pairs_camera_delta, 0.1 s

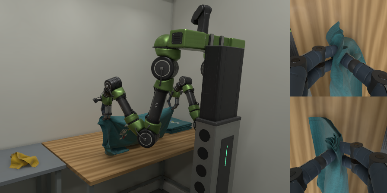R 206 85 1852, -15 96 25, 73 28 -62, 2, tips 0 -13 145, 12 6 146, -12 7 146. L -240 125 1447, -13 95 27, -52 -30 80, 0, tips 0 9 145, 12 -8 146, -12 -9 146. Base. Camera 1449, 5 -99 -16

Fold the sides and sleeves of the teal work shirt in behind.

R: position x=+0 y=+0 z=+0 rotation rx=+0.0 ry=+0.0 rz=+0.0 grip=-2 thumb thumb_x=+0 thumb_y=+32 thumb_z=-19 index index_x=+0 index_y=-24 index_z=-13 middle middle_x=+0 middle_y=-25 middle_z=-14 | L: position x=+0 y=+0 z=+0 rotation rx=+0.1 ry=+0.0 rz=+0.0 grip=+1 thumb thumb_x=+0 thumb_y=-31 thumb_z=-20 index index_x=+0 index_y=+24 index_z=-14 middle middle_x=+0 middle_y=+25 middle_z=-13 | base forward=-55 left=+0 turn_left=+0.0
